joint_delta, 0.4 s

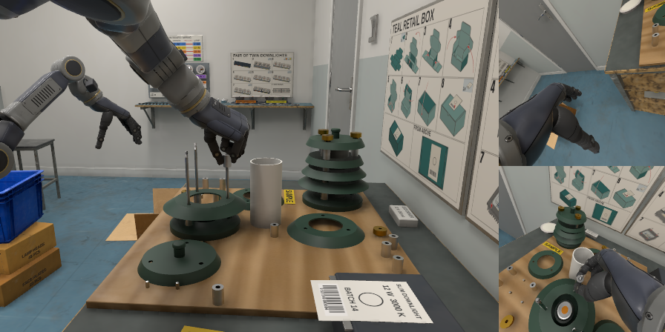R joints 69 86 -110 121 32 -57 113, 473 -227 157, 21 34 -91, 85 -53 0, 2, tips 15 35 124, 19 59 125, 7 45 63, -10 43 56, -22 42 51. L joints 17 9 1 119 11 -92 -14, 435 273 119, 0 0 -100, -100 0 0, 96, tips 15 12 123, 21 -106 124, 4 -106 125, -13 -107 122, -28 -104 102. Torso joints 587. Base. Camera 67 -813 321, 60 76 -25, 79 -62 0

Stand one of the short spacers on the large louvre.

R499410422445377529524498t502521492i500481492m500500500r500500500l500500500 L499499499499499502501500 T501
